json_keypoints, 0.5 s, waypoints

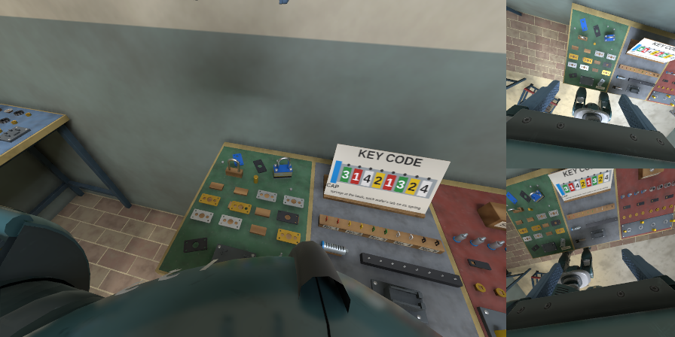R 336 -245 1371, 0 0 -100, 0 -100 0, 110. L 438 121 1374, 0 0 -100, 0 -100 0, 110. Base. Head 14 48. Camera 106 19 1411, 65 16 -74, 24 -97 0
{"right": {"points": [336.3, -245.1, 1491.2, 336.5, -180.1, 1371.2, 336.4, -310.1, 1371.1]}, "left": {"points": [437.7, 121.5, 1494.1, 437.7, 56.4, 1374.1, 437.7, 186.4, 1374.0]}, "base": [0.0, 0.0, 0.000], "head": [0.244, 0.835]}

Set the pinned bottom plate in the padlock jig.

{"right": {"points": [336.2, -245.2, 1491.2, 336.4, -180.1, 1371.2, 336.3, -310.1, 1371.2]}, "left": {"points": [424.3, 48.9, 1322.8, 403.3, 18.5, 1191.5, 422.9, 142.8, 1223.8]}, "base": [-0.1, 0.0, 0.000]}
